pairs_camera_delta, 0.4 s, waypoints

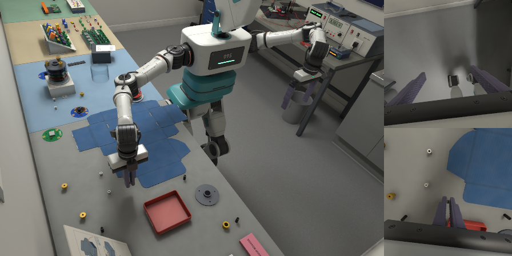R -236 207 1046, -12 73 68, 84 -29 45, 9. L 468 -116 1256, -12 73 68, -86 27 -44, 128. Base. Camera 948, 11 -73 -68

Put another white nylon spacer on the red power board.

R: position x=+41 y=-78 z=-3 rotation rx=+3.1 ry=-20.0 rz=-18.9 grip=-9 | L: position x=+0 y=+0 z=+0
